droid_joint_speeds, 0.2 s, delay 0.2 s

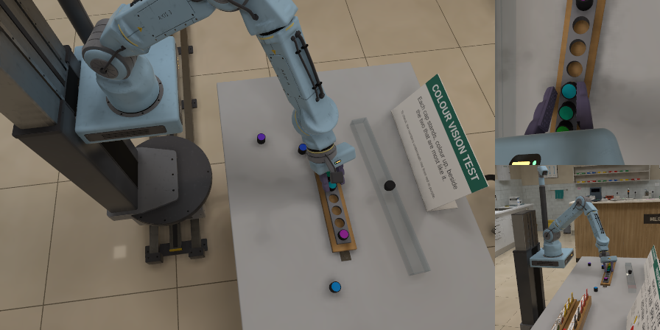R joints 19 46 -17 102 -66 15 -81, 546 -369 36, 19 -55 -82, -95 -32 0, 32. Torso joints 523. Base. Camera 320 -659 837, 4 42 -91, 99 -13 -2

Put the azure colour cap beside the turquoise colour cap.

[0.22, -0.15, 0.23, -0.04, 0.09, 0.23, -0.35, 0.55, 0.000, 0.000, 0.000, 0.00]
